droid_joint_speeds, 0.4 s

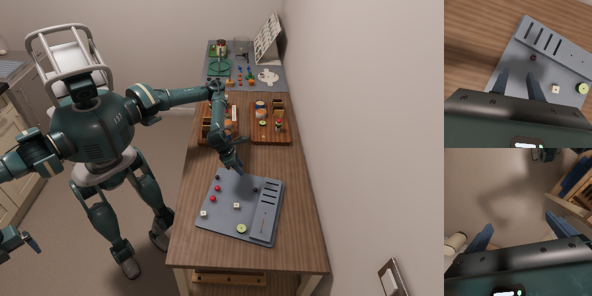R joints 145 87 -122 115 102 -109 29, 333 -417 233, 0 0 -100, 0 100 0, 110. L joints 83 71 -87 117 -124 88 91, 464 386 109, 36 35 -87, 69 -72 0, 37. Torso joints 395. Base. Camera 976 -233 1011, -51 50 -70, 70 72 0

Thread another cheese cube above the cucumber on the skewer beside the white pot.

[0.00, 0.00, 0.00, 0.00, 0.00, 0.00, 0.00, 0.00, 0.01, -0.74, -0.07, -0.48, -0.05, 0.11, 0.24, 0.67, -0.002, 0.000, 0.000, 0.000]
